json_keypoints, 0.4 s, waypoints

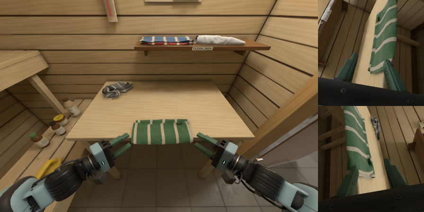R 449 -169 855, 71 69 -15, 20 1 98, 52. L 448 135 855, 70 -70 -14, -20 0 -98, 51. Base. Head 0 42. Camera 215 0 1263, 74 0 -67, 0 -100 0
{"right": {"points": [363.9, -251.6, 873.3, 441.8, -169.2, 820.1, 456.0, -168.5, 890.6]}, "left": {"points": [363.3, 218.8, 872.1, 440.5, 135.1, 820.3, 454.6, 135.1, 889.8]}, "base": [0.0, 0.0, 0.000], "head": [-0.002, 0.732]}

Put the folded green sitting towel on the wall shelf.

{"right": {"points": [345.4, -258.5, 792.7, 437.8, -179.9, 761.3, 433.5, -179.1, 833.0]}, "left": {"points": [345.0, 225.3, 793.7, 436.4, 145.5, 761.4, 432.6, 145.4, 835.2]}, "head": [-0.004, 0.732]}
